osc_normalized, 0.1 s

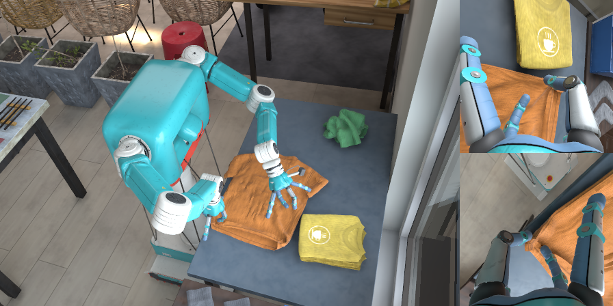R 273 -229 28, -10 0 -100, 100 1 -10, 24, tips 0 -18 123, 91 0 113, 0 19 123, -95 0 110. L 542 -145 87, 48 -42 -77, 67 -39 63, 36, tips 0 25 123, 96 0 108, 0 -24 123, -96 0 109. Base. Camera 765 -1001 1369, -30 60 -74, 94 32 -12

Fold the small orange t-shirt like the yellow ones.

[0.007, 0.003, 0.023, 0.000, 0.000, 0.000, 0.63, 0.000, 0.000, 0.000, 0.000, 0.000, 0.000, 0.000, 0.000, 0.000, -0.005, 0.000, -0.006, 0.004, 0.091, 0.000, 0.027, 0.048, 0.067, 0.43, 0.000, 0.000, 0.000, 0.000, 0.000, 0.000, 0.000, 0.000, 0.000, 0.000, 0.000, 0.000, 0.000, 0.000, 0.000]
